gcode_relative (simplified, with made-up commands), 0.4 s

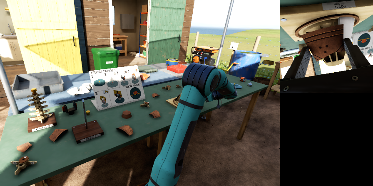R 226 -691 77, 85 9 -52, -9 100 3, 63. Base. Camera -176 396 599, 62 -66 -41, -72 -69 3

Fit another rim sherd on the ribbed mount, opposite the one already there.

G91 G1 X14.4 Y2.3 Z-9.3 A0.4 B-3.3 C0.0 S51.4
